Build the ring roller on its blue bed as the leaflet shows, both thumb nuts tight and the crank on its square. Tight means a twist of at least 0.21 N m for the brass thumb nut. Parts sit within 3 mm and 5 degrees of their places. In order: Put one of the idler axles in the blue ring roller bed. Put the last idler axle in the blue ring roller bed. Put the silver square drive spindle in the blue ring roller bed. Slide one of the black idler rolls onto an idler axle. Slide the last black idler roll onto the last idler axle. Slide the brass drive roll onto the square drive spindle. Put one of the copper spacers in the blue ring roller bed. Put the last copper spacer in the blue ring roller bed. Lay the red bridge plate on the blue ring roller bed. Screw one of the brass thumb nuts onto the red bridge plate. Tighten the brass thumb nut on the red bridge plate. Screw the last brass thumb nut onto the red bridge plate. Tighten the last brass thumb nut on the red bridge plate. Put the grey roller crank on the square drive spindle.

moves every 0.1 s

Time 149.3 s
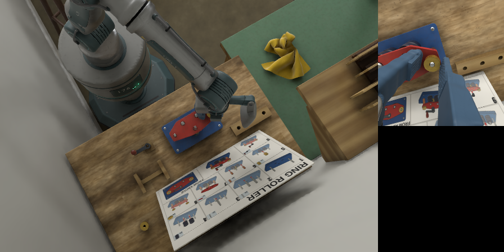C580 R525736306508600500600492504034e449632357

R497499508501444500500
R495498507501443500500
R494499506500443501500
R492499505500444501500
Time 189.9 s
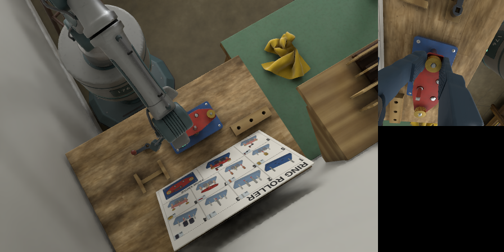C580 R490736292495600508450490586027e439630353

hold
hold
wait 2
R501499500499515499500
R503499501499531499500
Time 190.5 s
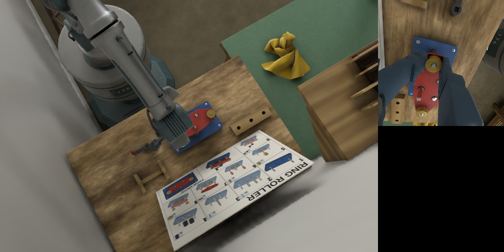C580 R490736292496600509458491590026e439630353

R504499501499544500500
R505500500500552500500
R506500499500556499500
R505500498499556499500
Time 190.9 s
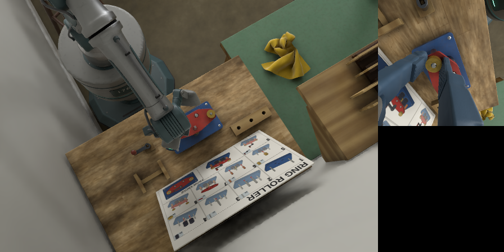C580 R492736292502600509528491596026e439630354

R505500497499556499500
R504500496500556499500
R503500495500556499500
R502500495499556499500
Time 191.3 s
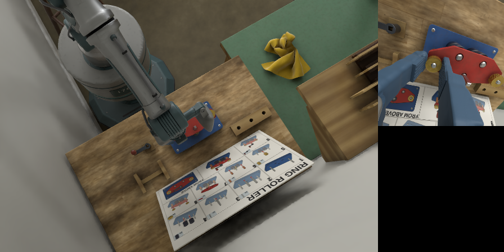C580 R494736290507600504589492544026e438629355

R500500494499556499500
R499500494499556499500
R498500495499555499500
R497500495499555499500
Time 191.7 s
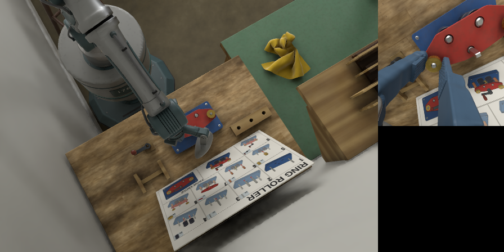C580 R494736287508600497593492464026e437629356

R496500496499556499500
R495500497499556499500
R495500498499556499500
R500499501500493500500
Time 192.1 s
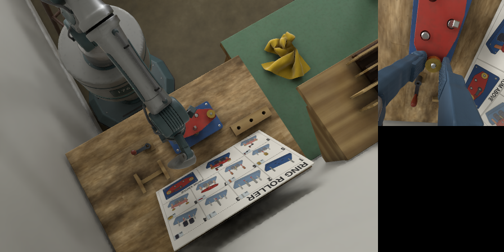C580 R493736285503600493538492408027e437629356

hold
hold
hold
hold
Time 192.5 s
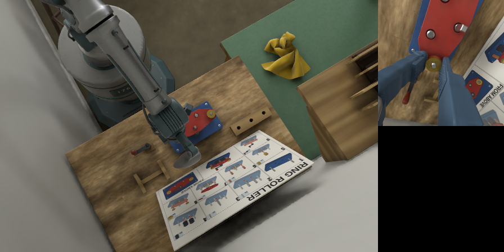C580 R493736285505600494561493421026e437629356

R500499501500500500510
R500499501500500500508
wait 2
R499499501
hold
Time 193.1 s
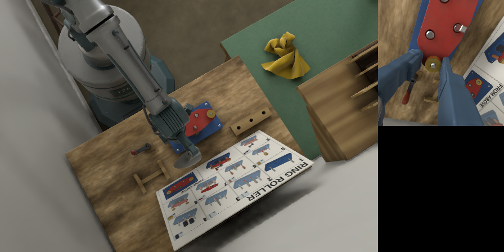C580 R493736285505600494561493421034e437629356

hold
R499490500
R498481499
R490478497500502500500
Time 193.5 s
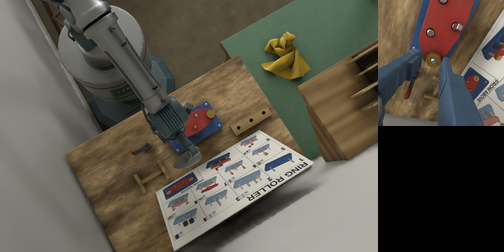C580 R493731285505600494561493421034e436628357

R479482494501504501500
R464490489503506502500
R453499487504507502500
R453509487504507502500
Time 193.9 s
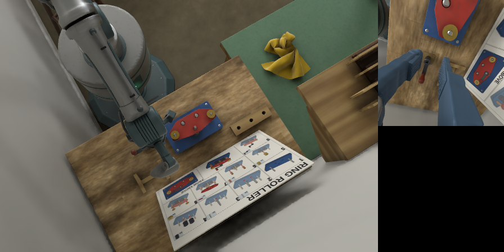C580 R477729280502600498553497416034e432628358

R462516490503506502500
R478520494
R492520499
R499512501
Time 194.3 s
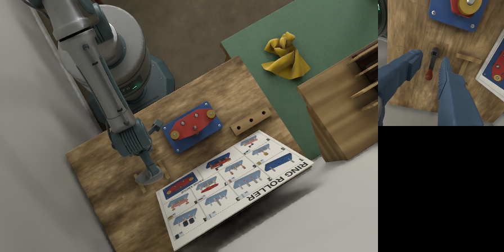C580 R469737278501600501550500413034e431628354

hold
R500499501
hold
hold
hold
